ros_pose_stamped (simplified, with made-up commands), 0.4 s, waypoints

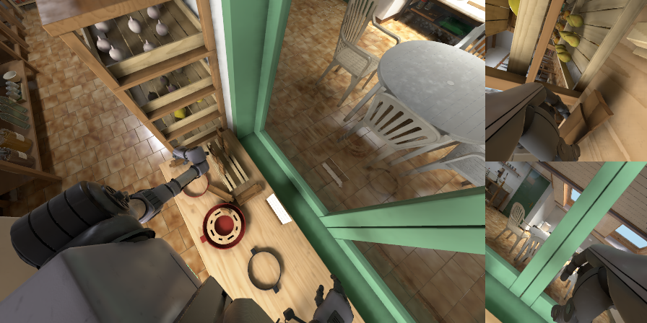R 269 -290 254, 47 -7 -88, 87 -12 47, 24, tips 15 20 124, 23 73 125, 5 44 75, -11 40 66, -27 38 60. L 229 556 26, -47 15 -87, -16 -98 -8, 23, tips 14 -19 124, 23 -70 125, 5 -43 69, -11 -40 61, -27 -38 56. Base. Head 43 68. Camera 202 39 917, 27 26 -93, 68 -73 0
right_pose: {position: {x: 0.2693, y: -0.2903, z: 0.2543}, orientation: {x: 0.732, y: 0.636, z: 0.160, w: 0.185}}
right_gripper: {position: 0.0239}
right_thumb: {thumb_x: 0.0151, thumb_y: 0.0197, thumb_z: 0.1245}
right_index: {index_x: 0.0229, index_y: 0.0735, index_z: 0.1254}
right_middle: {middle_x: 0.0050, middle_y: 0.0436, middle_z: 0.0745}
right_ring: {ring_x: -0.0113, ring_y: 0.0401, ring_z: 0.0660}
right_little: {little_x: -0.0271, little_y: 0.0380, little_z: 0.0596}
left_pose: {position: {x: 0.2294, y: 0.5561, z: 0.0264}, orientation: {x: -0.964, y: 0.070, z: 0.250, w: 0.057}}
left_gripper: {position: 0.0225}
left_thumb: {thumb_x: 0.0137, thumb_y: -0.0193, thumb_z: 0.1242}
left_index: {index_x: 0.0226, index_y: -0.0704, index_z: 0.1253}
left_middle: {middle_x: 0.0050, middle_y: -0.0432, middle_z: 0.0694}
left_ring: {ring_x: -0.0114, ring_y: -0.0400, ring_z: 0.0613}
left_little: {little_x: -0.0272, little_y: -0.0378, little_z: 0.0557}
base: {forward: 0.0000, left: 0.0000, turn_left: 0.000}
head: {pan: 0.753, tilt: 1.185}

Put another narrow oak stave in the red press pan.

right_pose: {position: {x: 0.2696, y: -0.2899, z: 0.2546}, orientation: {x: 0.732, y: 0.636, z: 0.160, w: 0.185}}
right_gripper: {position: 0.0241}
right_thumb: {thumb_x: 0.0145, thumb_y: 0.0193, thumb_z: 0.1245}
right_index: {index_x: 0.0227, index_y: 0.0737, index_z: 0.1255}
right_middle: {middle_x: 0.0050, middle_y: 0.0428, middle_z: 0.0746}
right_ring: {ring_x: -0.0113, ring_y: 0.0408, ring_z: 0.0661}
right_little: {little_x: -0.0270, little_y: 0.0382, little_z: 0.0597}
left_pose: {position: {x: 0.2307, y: 0.5383, z: 0.0721}, orientation: {x: -0.968, y: 0.102, z: 0.228, w: 0.036}}
left_gripper: {position: 0.0076}
left_thumb: {thumb_x: 0.0161, thumb_y: -0.0347, thumb_z: 0.1214}
left_index: {index_x: 0.0216, index_y: -0.0546, index_z: 0.1214}
left_middle: {middle_x: 0.0050, middle_y: -0.0432, middle_z: 0.0650}
left_ring: {ring_x: -0.0114, ring_y: -0.0405, ring_z: 0.0584}
left_little: {little_x: -0.0272, little_y: -0.0389, little_z: 0.0527}
base: {forward: 0.0000, left: 0.0001, turn_left: 0.000}
